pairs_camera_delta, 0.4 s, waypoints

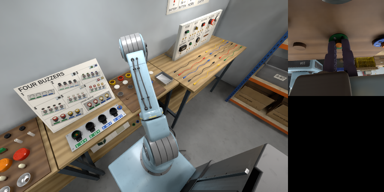R -19 -86 898, 25 79 55, 64 -57 52, 10. Base. Camera 1467, 0 -64 -77

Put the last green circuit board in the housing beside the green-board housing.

position x=-3 y=-7 z=-14 rotation rx=+0.0 ry=+0.3 rz=+0.4 grip=-9 | base forward=+0 left=+0 turn_left=+0.0
